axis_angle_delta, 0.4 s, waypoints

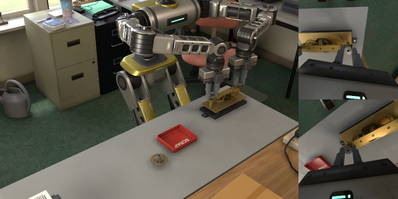R 420 -80 873, 0 0 -100, 28 96 0, 23. L 421 87 873, 1 0 -100, 25 97 0, 24. Base. Camera 1232 -1039 1634, -66 52 -54, 62 79 0

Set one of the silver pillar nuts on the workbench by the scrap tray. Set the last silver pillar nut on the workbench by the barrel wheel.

right position: -0.1 -0.1 0.0; rotation: 0.00 0.00 1.00 51.2; gripper: 0.0
left position: 0.0 -0.1 0.0; rotation: -0.01 0.00 1.00 51.3; gripper: 0.0
base: 0.0 0.0 0.0
